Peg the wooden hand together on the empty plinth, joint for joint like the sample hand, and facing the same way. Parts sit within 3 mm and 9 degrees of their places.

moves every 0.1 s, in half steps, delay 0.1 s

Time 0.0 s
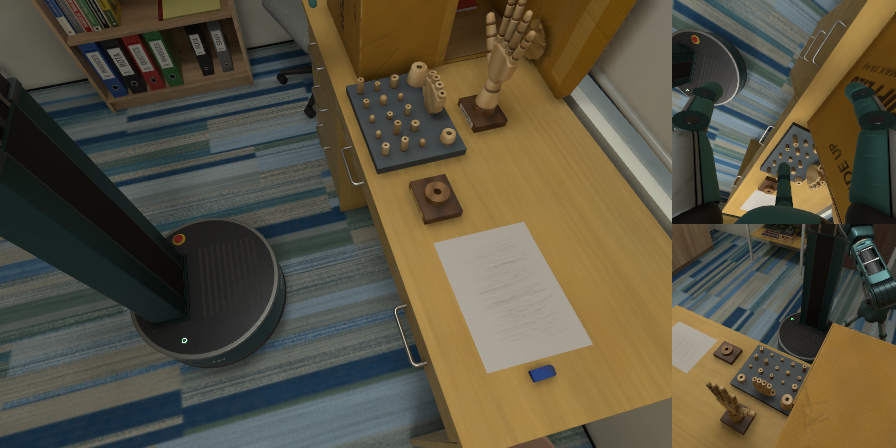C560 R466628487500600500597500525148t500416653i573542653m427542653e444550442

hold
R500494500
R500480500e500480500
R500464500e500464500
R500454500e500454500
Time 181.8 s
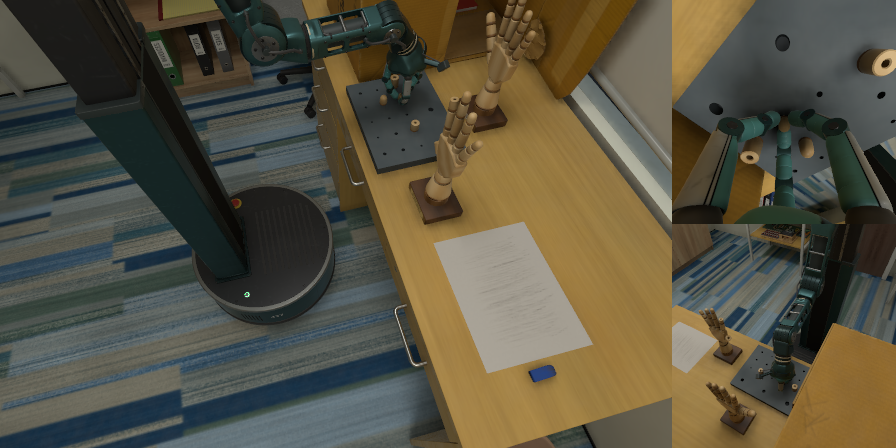C560 R536680450500600500418500443012t500486653i513507653m488507653e459614421

Rt500505497i493496495m507496495
R500498500t500509495i488493492m512493492
R500482500t500510495i487492492m514492492
R500464500m513493493
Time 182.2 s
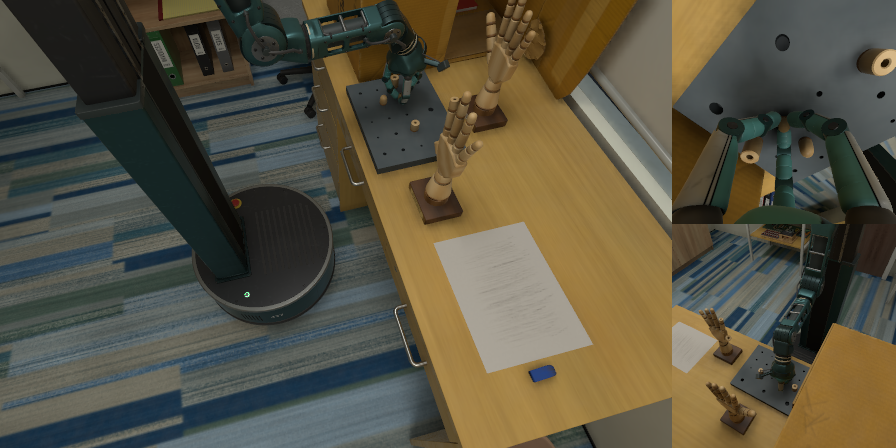C560 R536679450500600500418500443010t500487652i511506652m489506652e459614421

R500454497
R500450492
R503438479499504501500
R507422463497510500500
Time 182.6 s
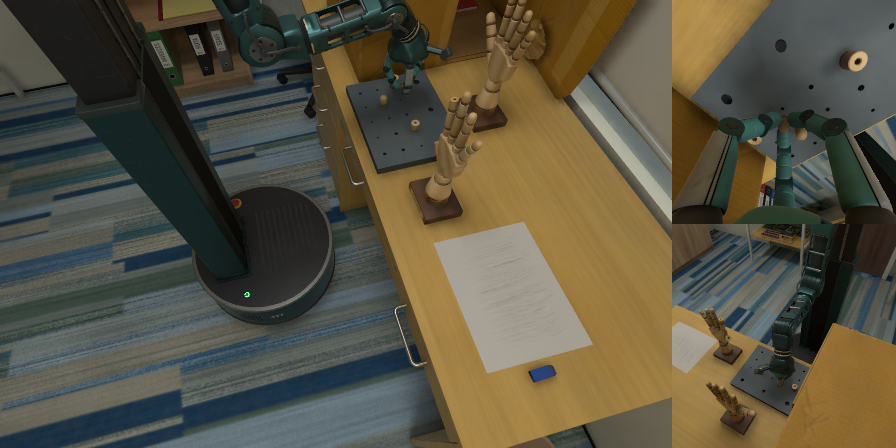C560 R536670449501600500417500444009t500487652i511506652m489506652e458614420

R509414449496518499500
R510412439494522497500
R511414434494524497500
R513416430494524497500
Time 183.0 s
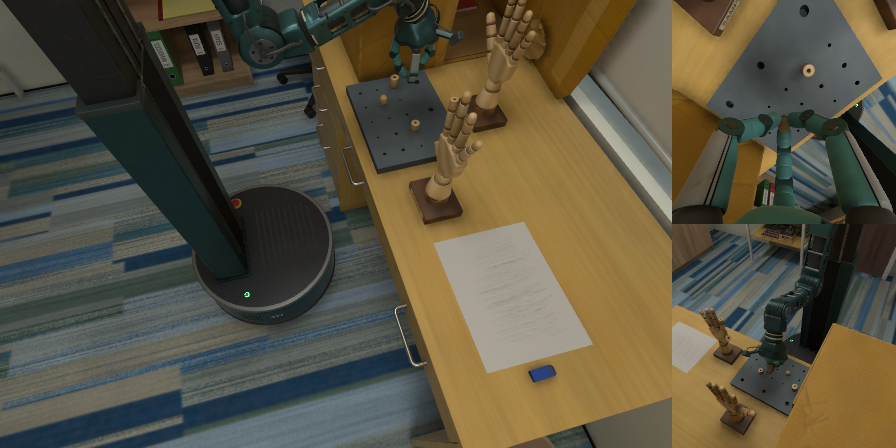C560 R538652438502600497411500454009t500487652i511506652m489506652e459614419

R514420429494524497500
R514424426491524498500
R514424423491526498500
R514426423494524497500
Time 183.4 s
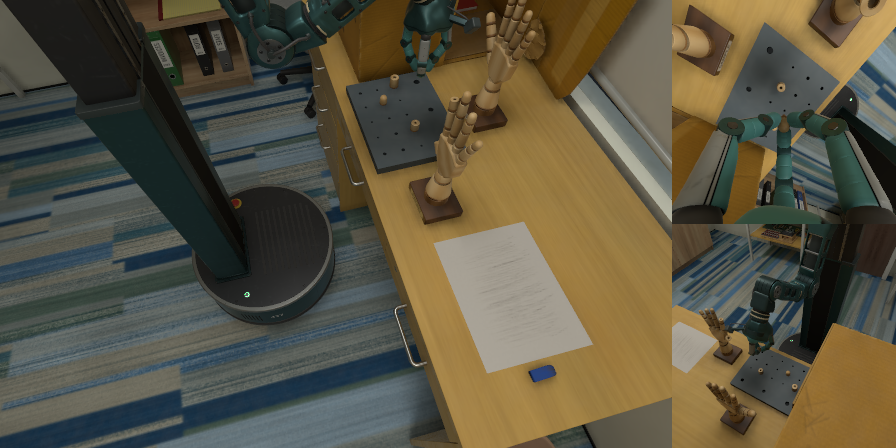C560 R540636423504600492404501471009t500487652i511506652m489506652e464613417

R515428422494524497500
R515430419493524496500
R515432416491524498500
R516436414493524499500
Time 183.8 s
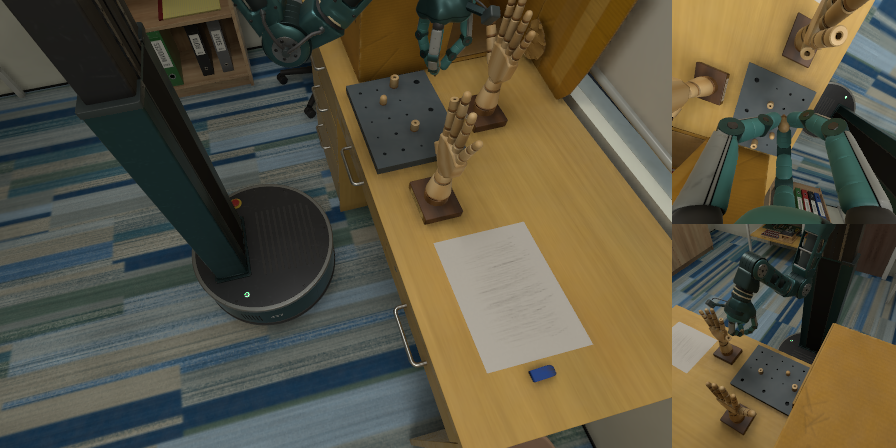C560 R543621406505599488401503488009t500487652i511506652m489506652e473609414

R516444414496520499500
R515456419496514499500
R512478437
R508498459
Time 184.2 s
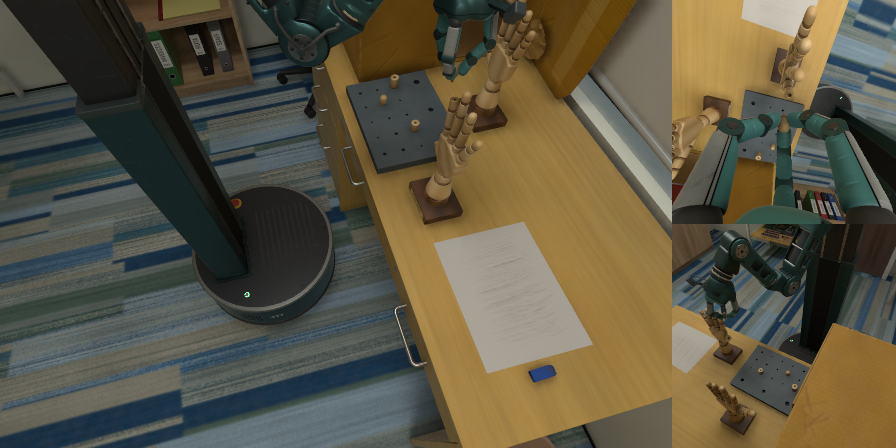C560 R546610389504599484400504500009t500487652i511506652m489506652e483604407

R503504479
R501502493499500499500
hold
hold
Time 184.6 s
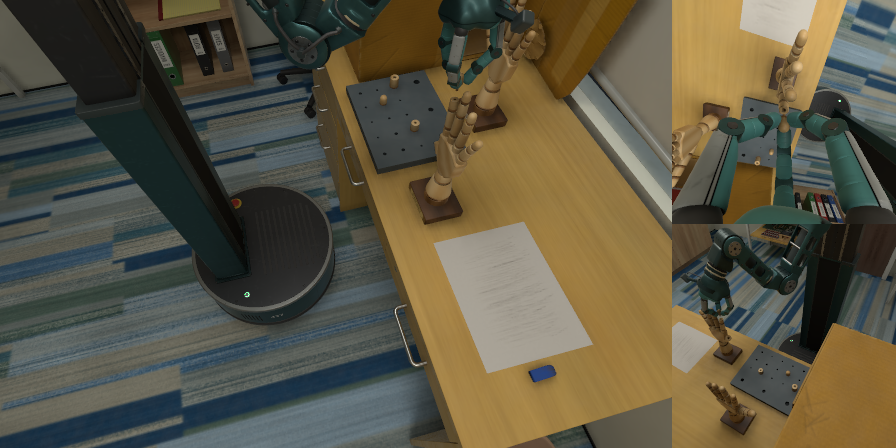C560 R547611385504599484400504500009t500487652i511506652m489506652e484603404

R500508500
R499518499
R499522499
R500520497
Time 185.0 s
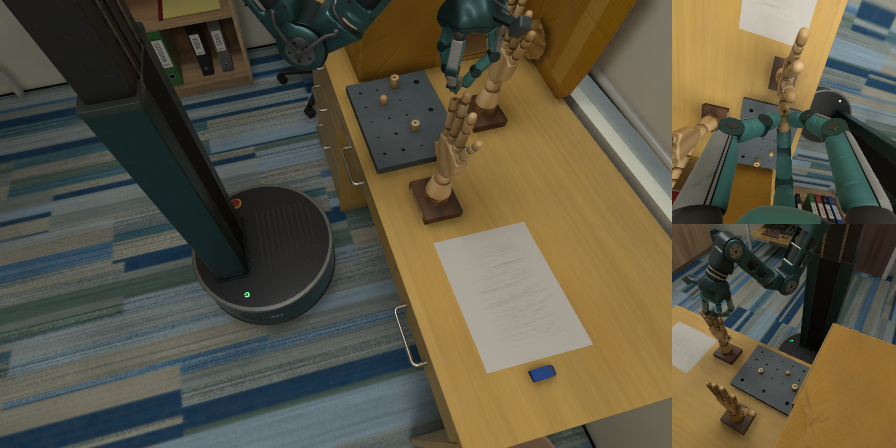C560 R547613385504599483400504500009t500487652i511506652m489506652e482604405

R501516499
R501514499t500510495i489493494m512492493
R501514499
R500512497
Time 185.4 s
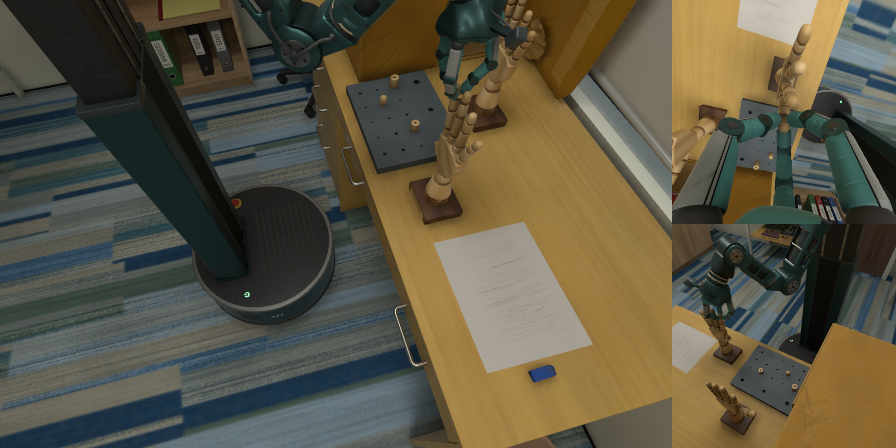C560 R547616384504599483400504500009t500487652i511506652m489506652e480605405

R500508497
R500504500
hold
hold
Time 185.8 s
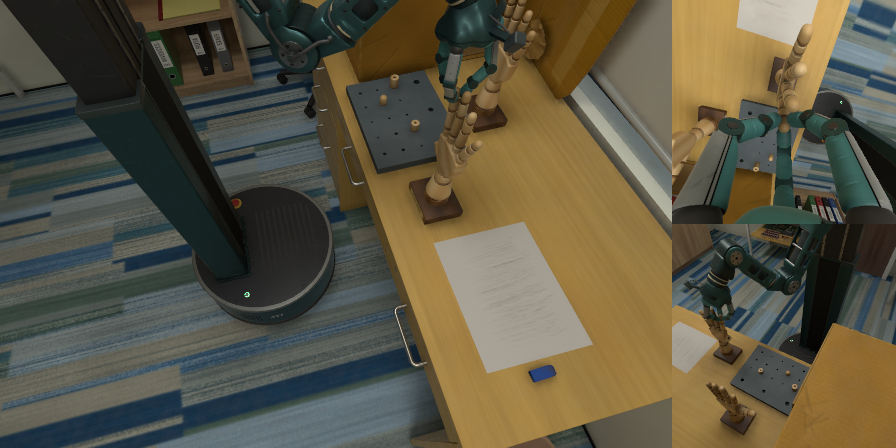C560 R547617384504599483400504500009t500487652i511506652m489506652e479605405

hold
R500500500t500507497i491494496m509494495
R500498500t500502499i497498499m503498499
Rt500499500i501500500m499500500
Rt500499500m499501500
Rt500498499i502501499m499501499
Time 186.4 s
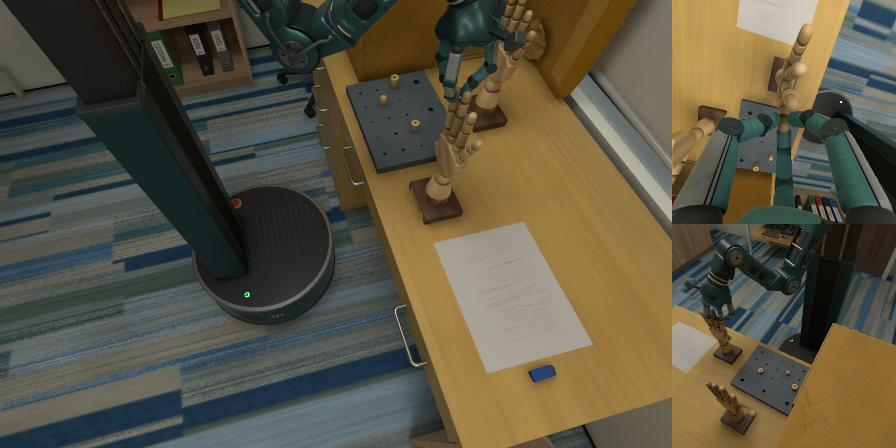C560 R547617384504599483400504500011t500486652i512507652m488507652e480605405

Rt500498500i502501500m498501500
R499492501t500494500i505503500m495503500
R499484504t500489500i510506500m490506500
R496468516t500490500i509505500m491505500
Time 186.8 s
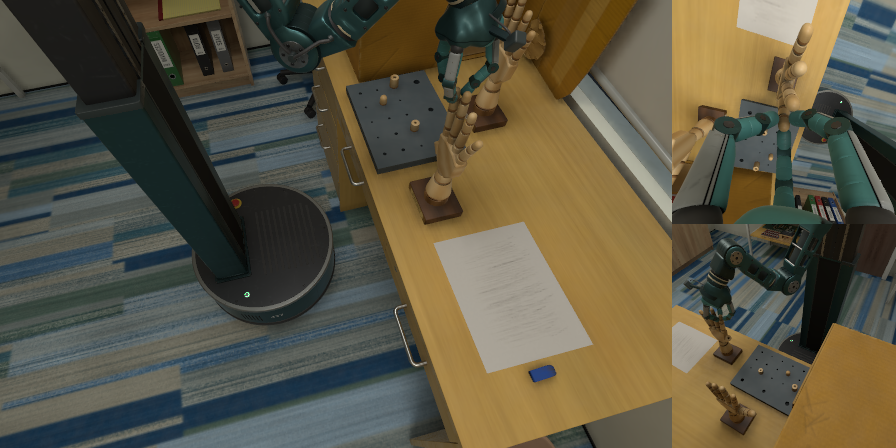C560 R547617384504599483400504500017t500483652i514508652m486508652e480605405

R494462533
R488484563501494501500t500497501i503502501m497502501
R483518590503486503500
R479544603504478504500
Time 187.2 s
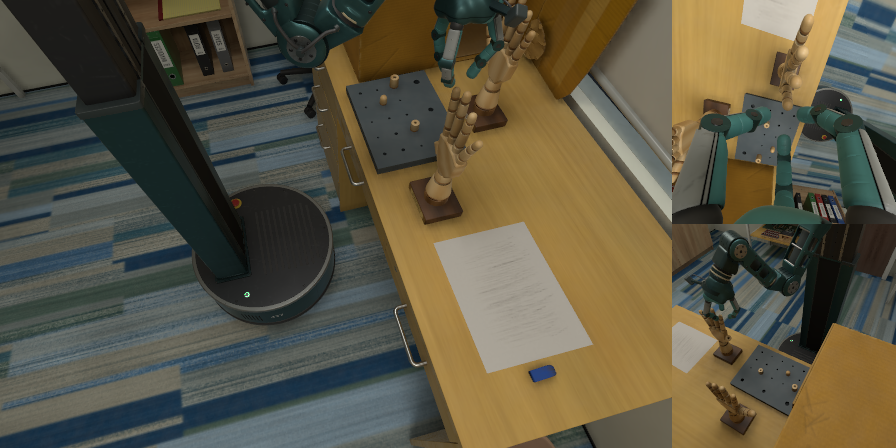C560 R546611391504599484400504499036t500473652i523513652m477513652e482604407

R480552604504472504500
R482558600507470504500
R481560597507470504500
R481564594507470504500
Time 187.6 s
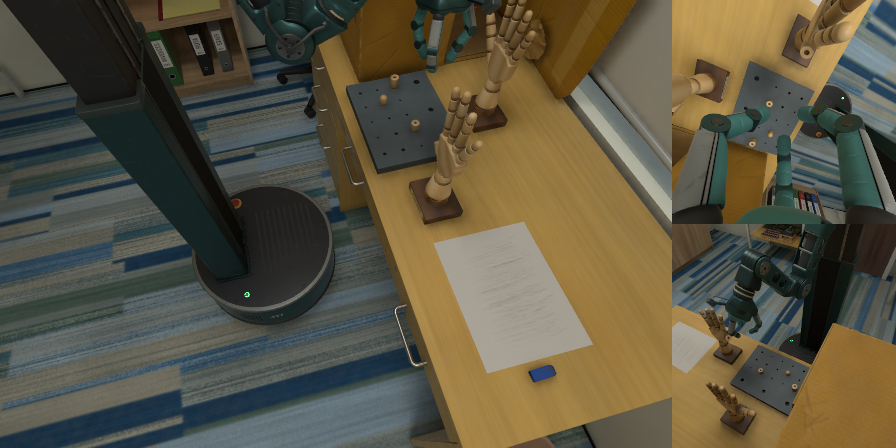C560 R542621412504599487402502481038t500472653i524514653m476514653e473609415

R481566594507468504500
R483568593507468504500
R483570593507468504500
R483572590507470504500
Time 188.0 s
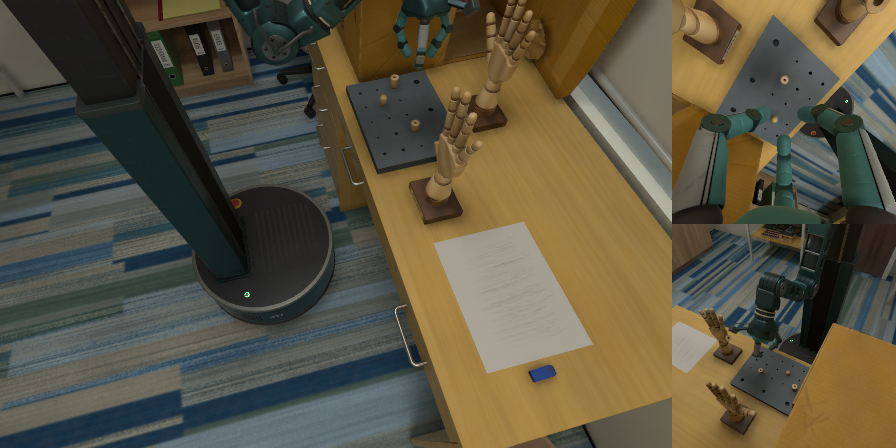C560 R538635432503600492408500460038t500472653i524514653m476514653e465612419

R484574586507470504500
R485578581507470504500
R488582578506470503500
R489586571506476503500
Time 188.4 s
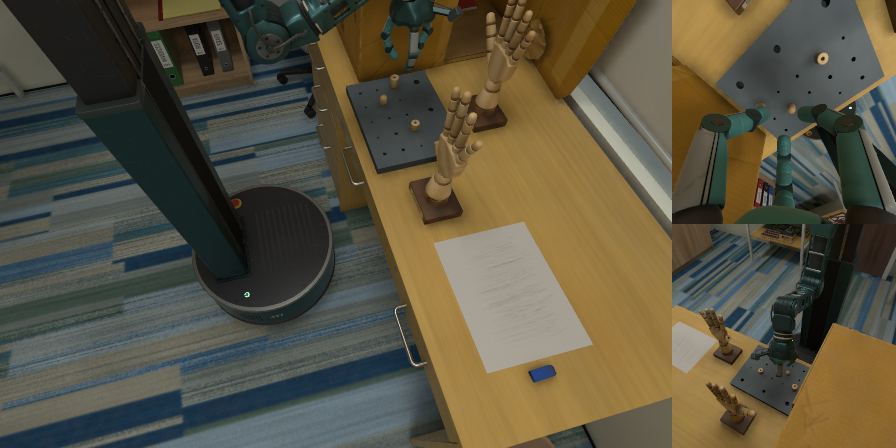C560 R535651450501600497419499441038t500472653i524514653m476514653e460613422

R488584560504482501500
R493570540504490501500
R498552520
R500526506
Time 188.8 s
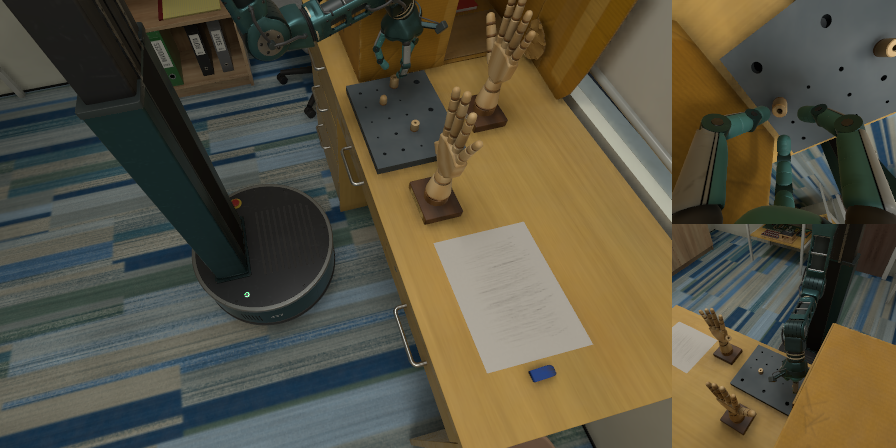C560 R532667463499600499429499430038t500472653i524514653m476514653e460613424

R500510500501500499500
hold
R500500500
R500502500t500503500i497498500m503498500
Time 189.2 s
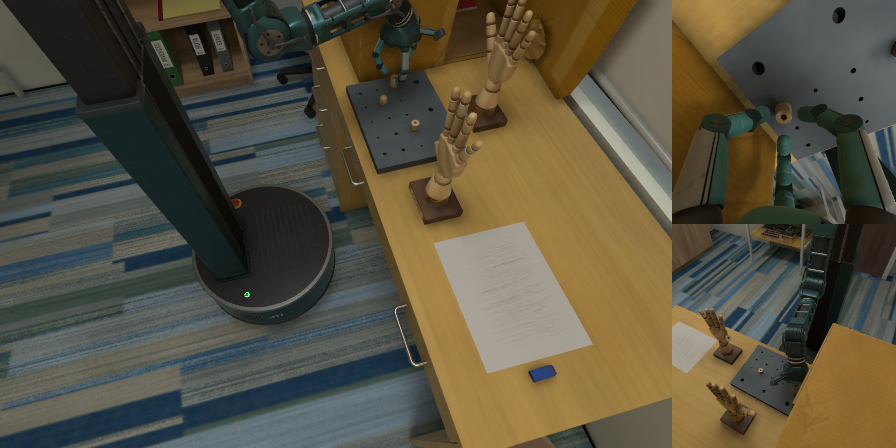C560 R532671463499600500429500430038t500472653i524514653m476514653e460613424

R501512501t500506500i495497500m505497500
R501524501499500499500
R501526501t500506500i495497500m505497500
R500522500t500505500i495497500m505497500
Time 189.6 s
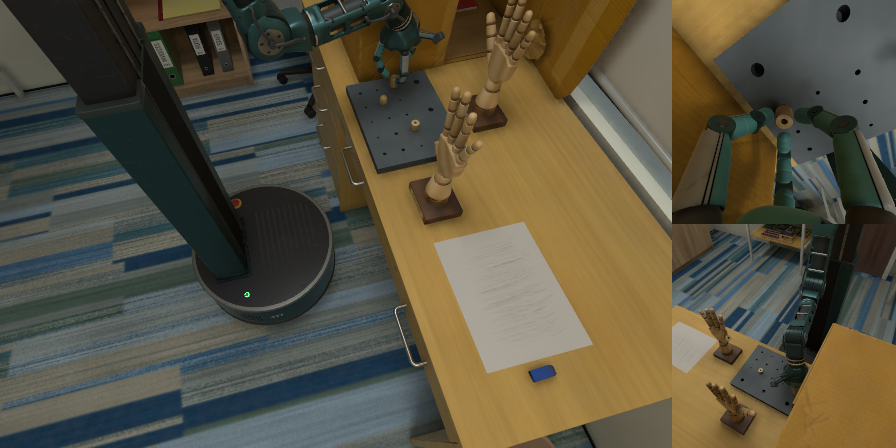C560 R532674464500600499429499430028t500478653i519511653m481511653e460613424

R500512500t500505500i495497500m505497500
Rt500505500i495497500m505497500
Rt500502499i497498498m503498498
Rt500506497i492495495m509495495
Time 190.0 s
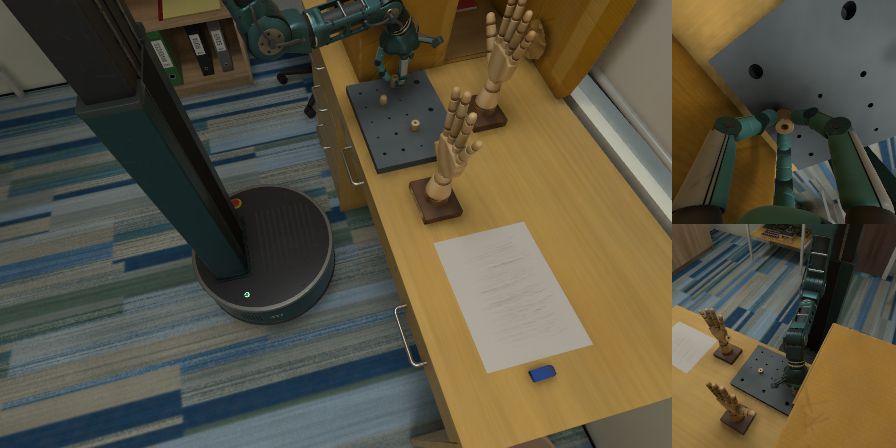C560 R532676464500600499429500430020t500482653i516509654m484509654e460613424

Rt500510495i487493492m514492492
Rt500511494i486492492m515492492
R500496500
R500482500t500510495
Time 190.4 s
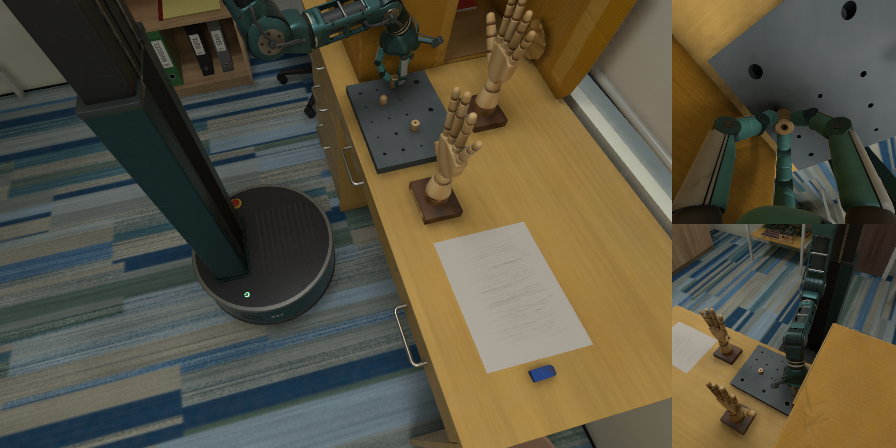C560 R532676464500600499429500430018t500483652i515509652m485509653e460613424

R500464497
R501456493500498500500
R503456481
R507450463492492500500
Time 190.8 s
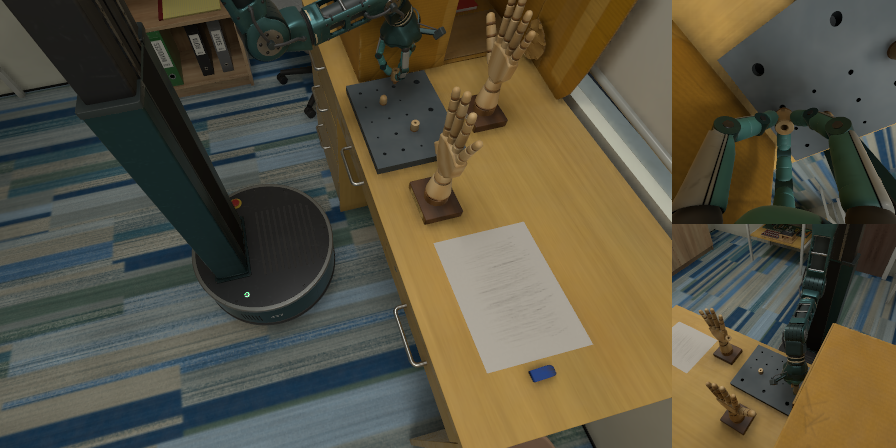C560 R533669463500600500429500429018t500483652i515509652m485509653e459613424

R510444442483486504500
R513446433476480502500
R513452430473476503500
R513456430472474504500
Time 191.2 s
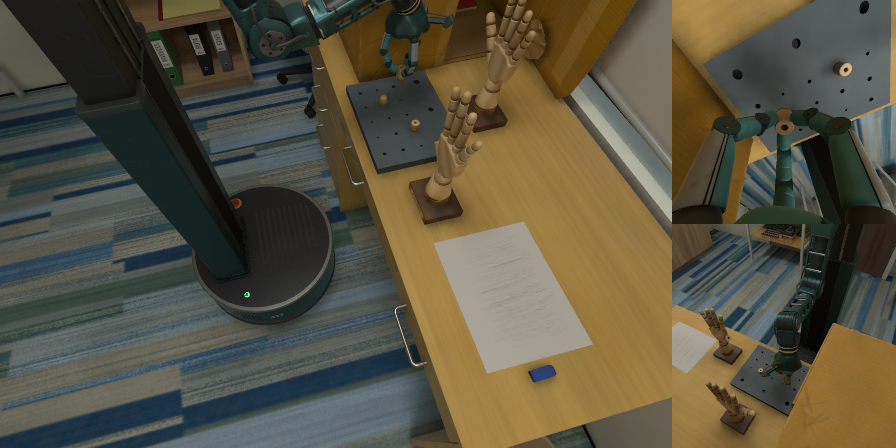C560 R534659451500599488437491423018t500483652i515509652m485509653e462613423

R514458429472476504500
R515462427470476503500
R512464427470476503500
R514464426472474504500
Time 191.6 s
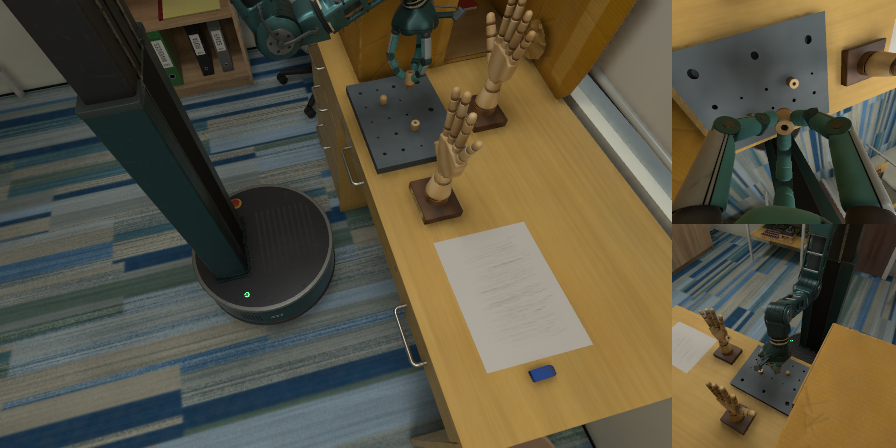C560 R537650435502595468452473416018t500483652i515509652m485509653e466611422

R512468424472476504500
R512470424472476504500
R512472424470476503500
R514474423470476503500
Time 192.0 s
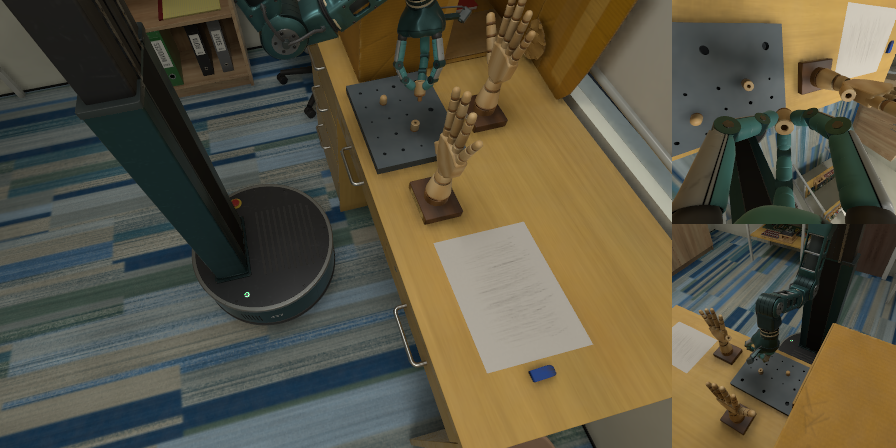C560 R540643419508587451468456416018t500483652i515509652m485509653e470610421

R514478420472476504500
R516482417476478502500
R516488417480482501500
R511500432487490502500
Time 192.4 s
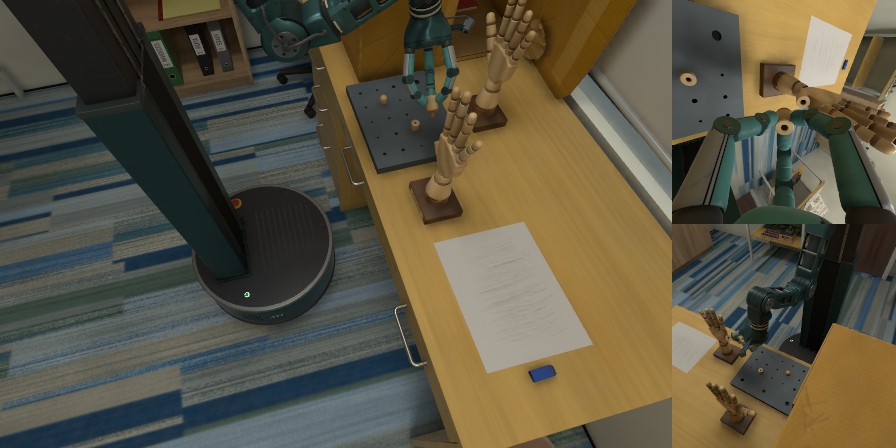C560 R543639402515577438482441421018t500483652i515509652m485509653e471610418

R509508451
R506508476
R503502494499500499500
hold
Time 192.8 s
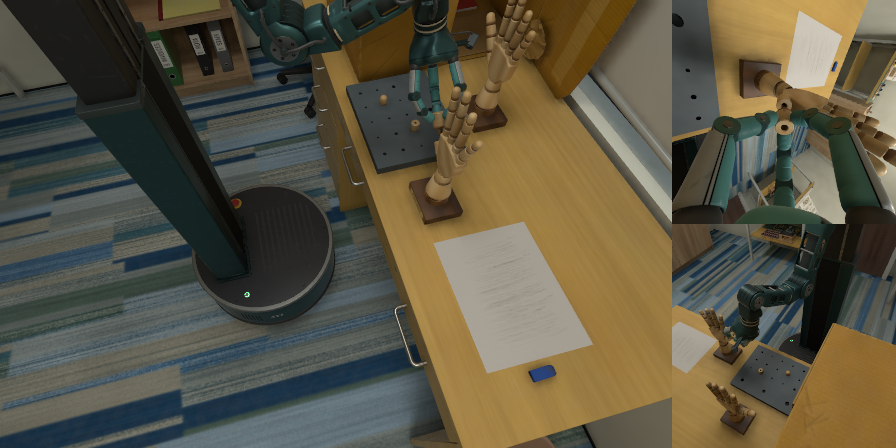C560 R545640393516575436485438423018t500483652i515509652m485509653e472610415

R499500501
hold
R501506493
R502512489
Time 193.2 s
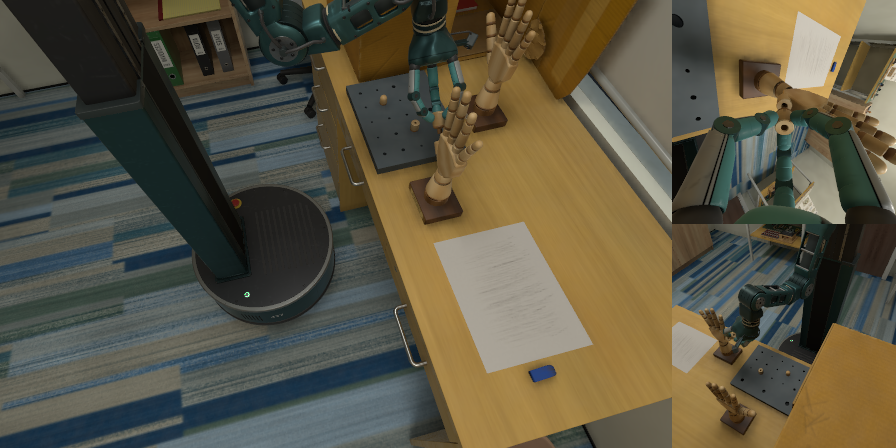C560 R545640393517574435485437424018t500483652i515509652m485509653e471610415

R504516487
R502514489
R504512490
R502510491
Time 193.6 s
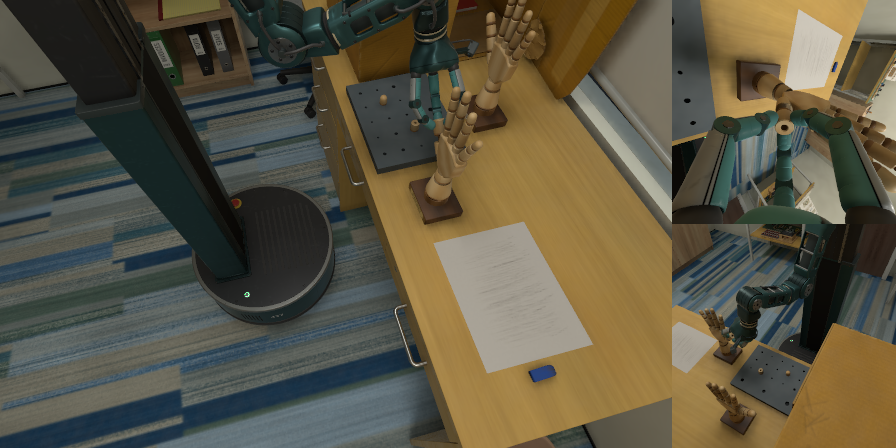C560 R546643391517574435485437424018t500483652i515509652m485509653e471610415

R502510491
R502510491
Rt500509496i486493493m515492491
hold
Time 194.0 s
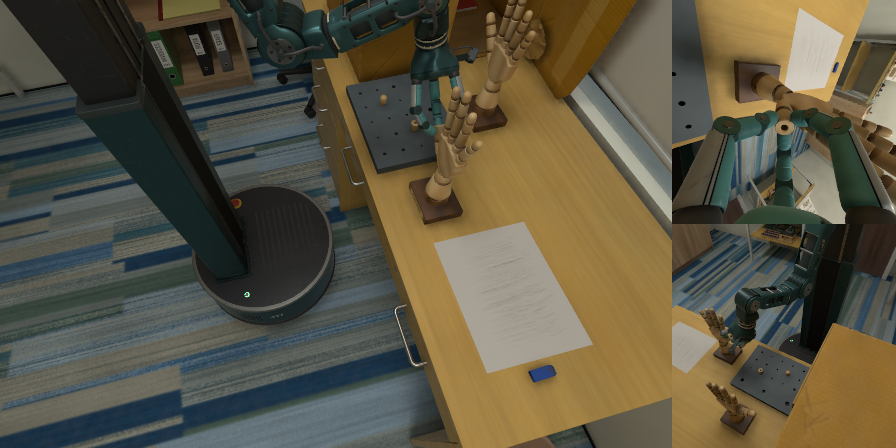C560 R546645389517574435485437424018t500483652i515509652m485509652e471610414

hold
hold
Rt500507497i490495495m511494495
R499498501t500502499i496498498m504498498
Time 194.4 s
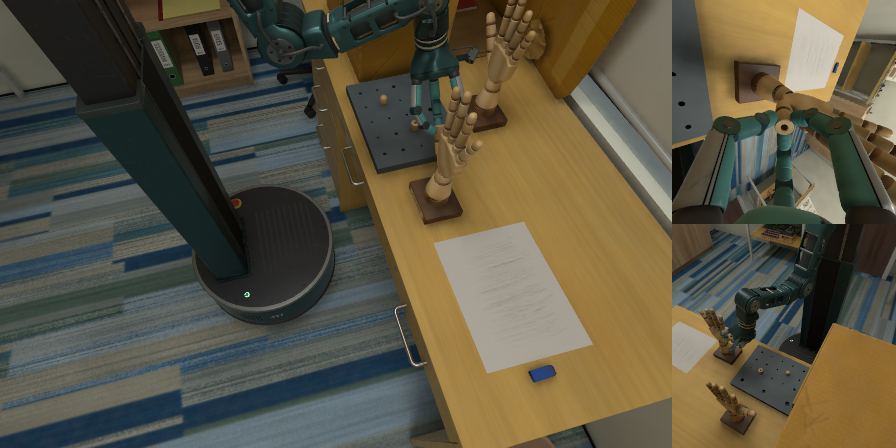C560 R546645389517574435485437424018t500483652i515509652m485508652e471610414

Rt500499500i501500500m499500500
Rt500499500
Rt500498500i501501500m499501500
Rt500498500i502501500m498501500
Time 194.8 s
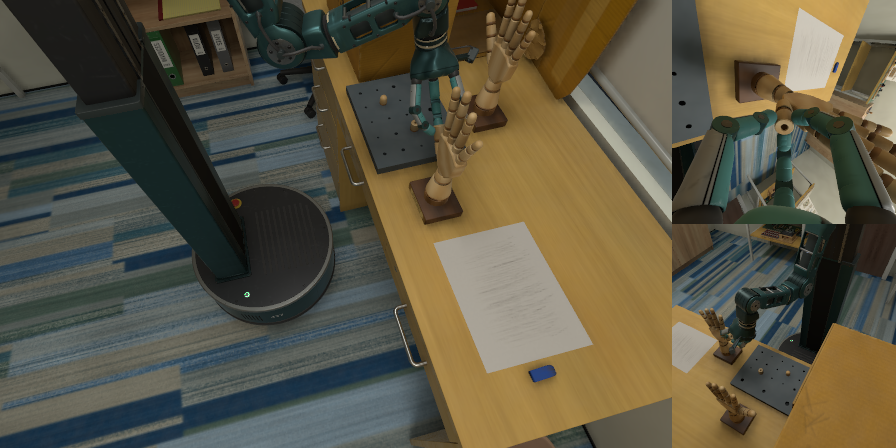C560 R546644389517574435485437424021t500481652i517510652m484509652e471610414

R499496504t500497500i503502500m497502500
R498490509
R495480523t500498500
R493474537
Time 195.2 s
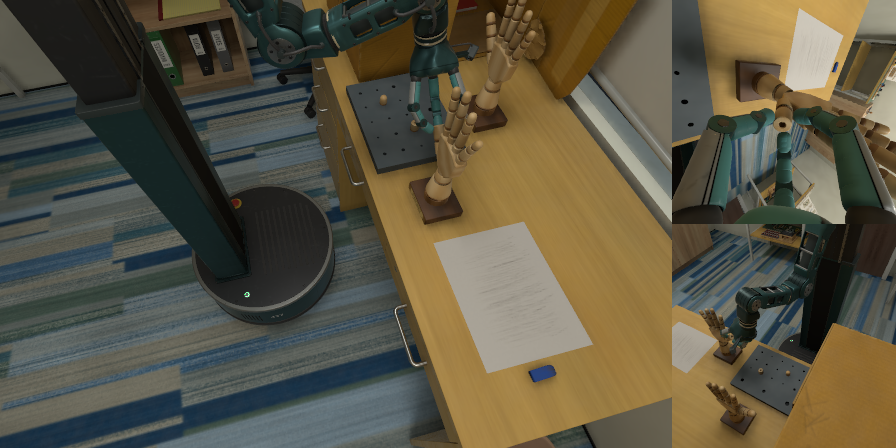C560 R546643390517574435485437424028t500478652i519511652m481511652e471610414

R491486551510500504500t500499500m499501500
R491508560521500506500
R494526560530500509500
R496534551533500509500
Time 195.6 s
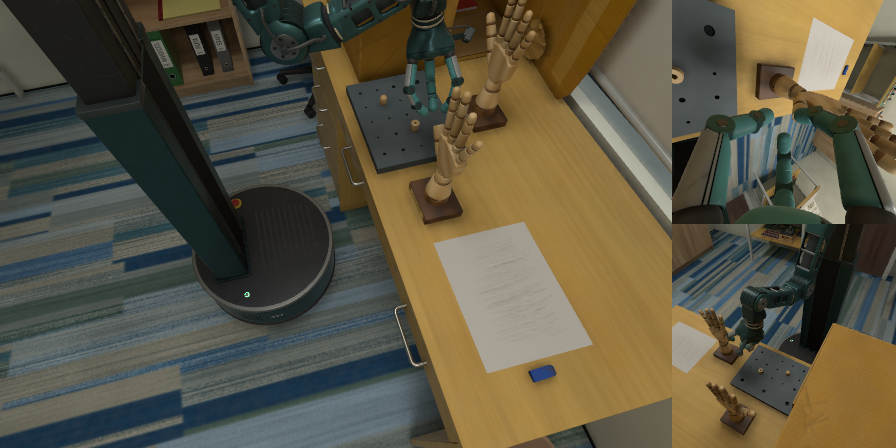C560 R544642401515581443486444418029t500477652i520511652m480512653e471610416

R498540544536500508500
R499542543536500508500
R499546540534500510500
R499548537536500508500
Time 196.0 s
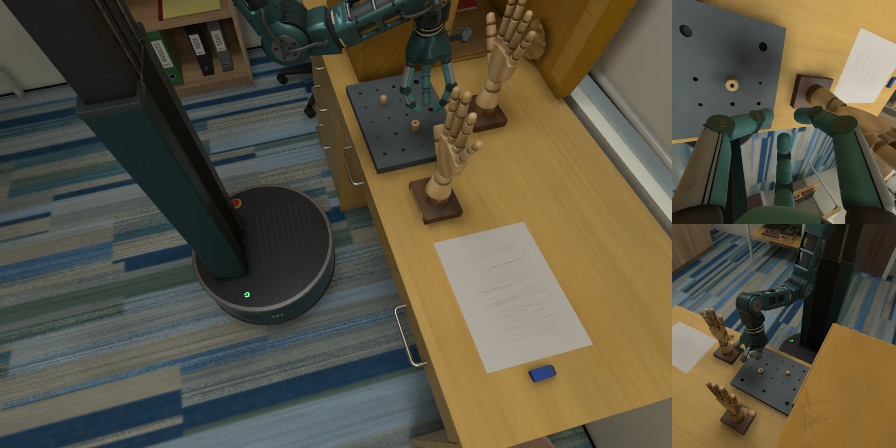C560 R543651412509593464489465407030t500477652i520511652m480512653e472610415

R497550536536500508500
R498552531536500508500
R500558530533500509500
R498560526529500507500
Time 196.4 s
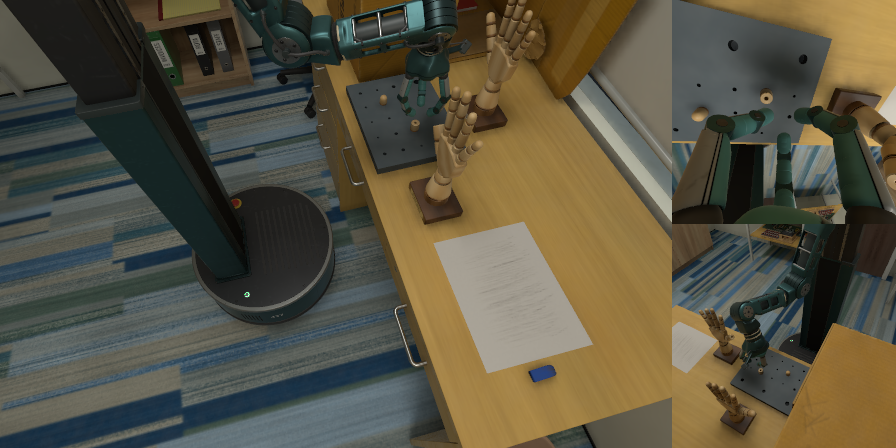C560 R543662419503599488491488401030t500477652i520511652m480512653e474609413

R499552518519500503500
R500542511
R500524506503500500500
hold
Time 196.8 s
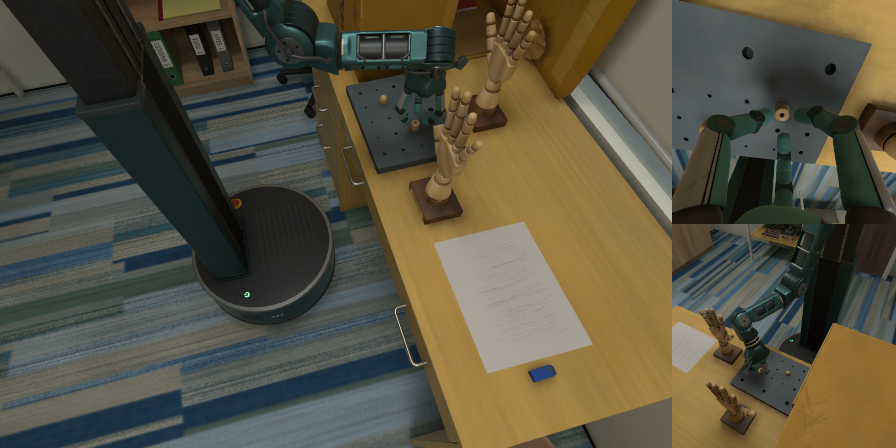C560 R543672423500600499491499400030t500477652i520511652m480512653e475608411

hold
hold
R500512500t500499500i501501500
R499522501
R499526501
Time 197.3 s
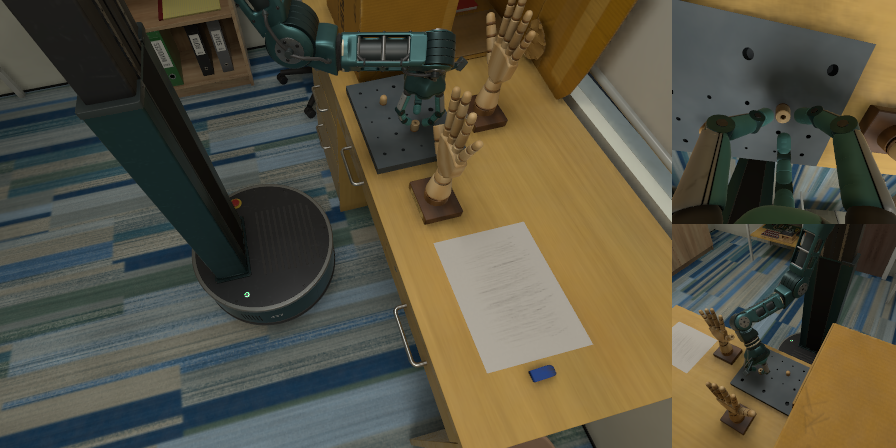C560 R543673423500600500491500400030t500477652i520511652m480512653e476608411

R500522500
R500518500
R500514500
hold
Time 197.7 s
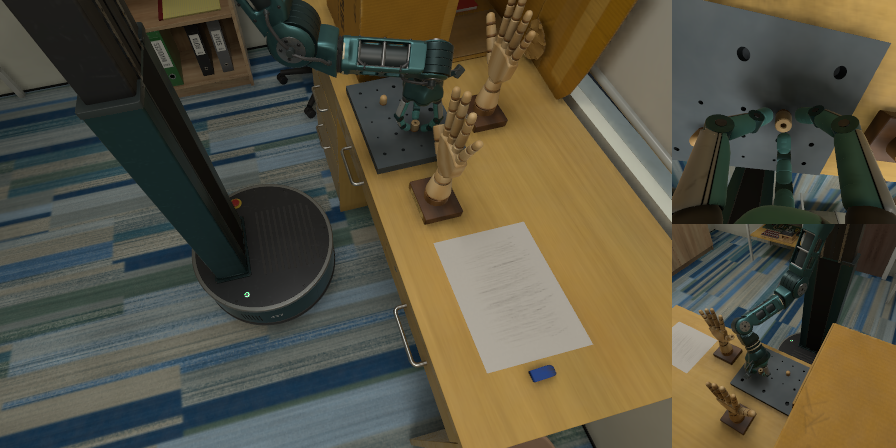C560 R542678423500600500491500400031t500476652i521512653m480512653e476608411

hold
R500500500
hold
Rt500503500i497499500m503498500
Rt500505500i496497500m505497500
hold
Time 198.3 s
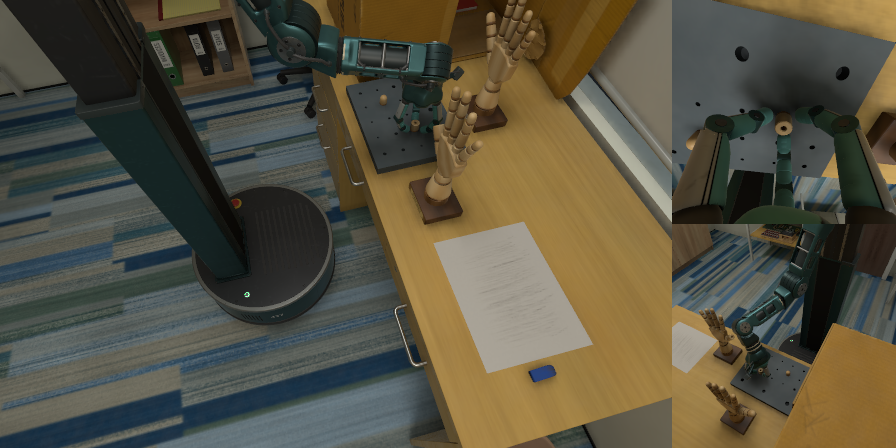C560 R542679423500600500491500400030t500476652i521512653m480512653e476608411

Rt500505500i495497500m505497500
Rt500505500i495497500m505497500
Rt500505500i495497500m505497500
Rt500501499i498499499m502499499
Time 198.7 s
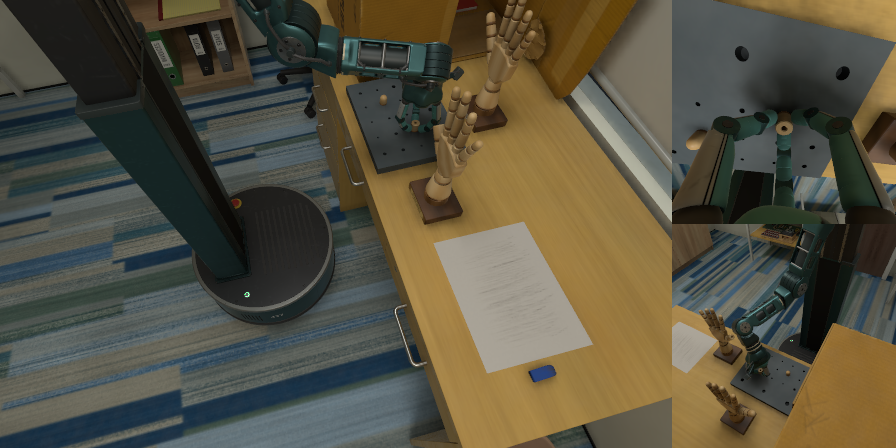C560 R542679423500600500491500400019t500482653i516509653m485508653e476608411

Rt500505497i493496496m507496496
Rt500509495i488493492m512493492
Rt500511495i486492492m514492492
R500496500
